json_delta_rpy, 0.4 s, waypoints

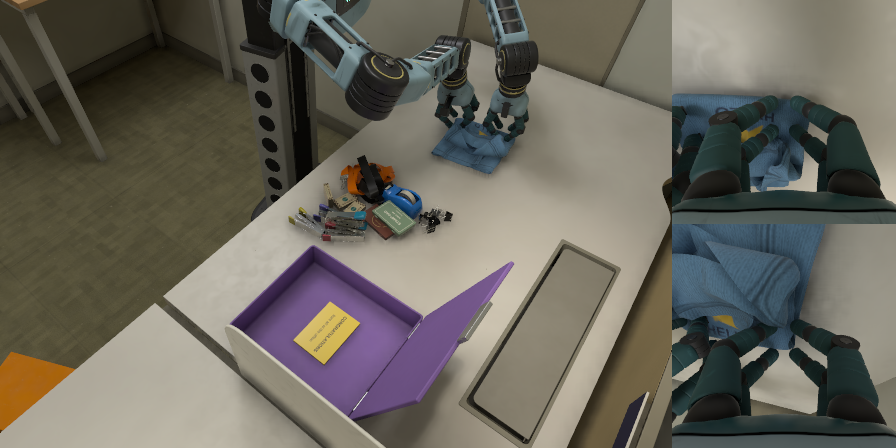R 414 11 787, 17 26 -95, -98 0 -18, 12, tips 19 -14 131, 19 14 131, -19 14 131, -19 -14 131. L 531 20 785, 8 17 -98, 100 1 8, 11, tips 19 14 131, 19 -14 131, -19 -14 131, -19 14 131. Base. Camera 586 -1025 1563, -29 57 -77, 89 45 0

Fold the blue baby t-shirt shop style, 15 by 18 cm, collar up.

{"right": {"position": {"x": -0.7, "y": 5.6, "z": 4.8}, "rotation": {"roll": -0.4, "pitch": 0.2, "yaw": -0.5}, "grip": 0.12, "thumb": {"thumb_x": 0.0, "thumb_y": -1.6, "thumb_z": 0.0}, "index": {"index_x": 0.0, "index_y": 1.6, "index_z": 0.0}, "middle": {"middle_x": 0.0, "middle_y": 1.7, "middle_z": 0.1}, "ring": {"ring_x": 0.0, "ring_y": -1.6, "ring_z": 0.0}}, "left": {"position": {"x": 2.0, "y": 4.2, "z": 4.8}, "rotation": {"roll": 0.0, "pitch": 0.5, "yaw": -0.5}, "grip": 0.12, "thumb": {"thumb_x": 0.0, "thumb_y": 1.6, "thumb_z": 0.0}, "index": {"index_x": 0.0, "index_y": -1.7, "index_z": 0.1}, "middle": {"middle_x": 0.0, "middle_y": -1.7, "middle_z": 0.1}, "ring": {"ring_x": 0.0, "ring_y": 1.6, "ring_z": 0.0}}, "base": {"forward": 0.0, "left": -0.1, "turn_left": 0.0}}
